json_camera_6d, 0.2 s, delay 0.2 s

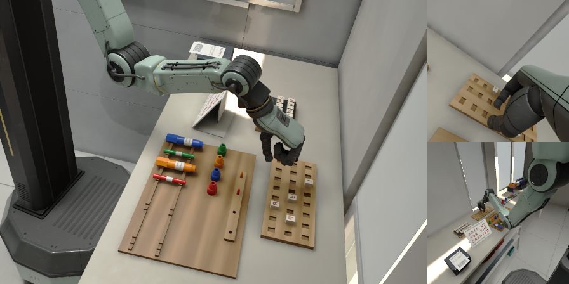R 162 41 1064, -10 73 67, 97 24 -11, 8, tips 20 37 148, 21 76 150, 8 52 89, -13 49 79. Base. Camera 805, 11 -74 -67
{"arm": {"position": [0.162, 0.041, 1.064], "rotation": [0.243, -0.638, 0.731, 0.965, 0.235, -0.115], "gripper": 0.008, "thumb": [0.020, 0.037, 0.148], "index": [0.021, 0.076, 0.150], "middle": [0.008, 0.052, 0.089], "ring": [-0.013, 0.049, 0.079]}, "base": [0.000, 0.000, 0.000]}

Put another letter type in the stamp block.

{"arm": {"position": [0.157, 0.115, 0.999], "rotation": [0.241, -0.630, 0.738, 0.964, 0.243, -0.108], "gripper": 0.009, "thumb": [0.020, 0.036, 0.149], "index": [0.021, 0.076, 0.150], "middle": [0.008, 0.052, 0.090], "ring": [-0.013, 0.049, 0.080]}, "base": [0.000, 0.000, 0.000]}
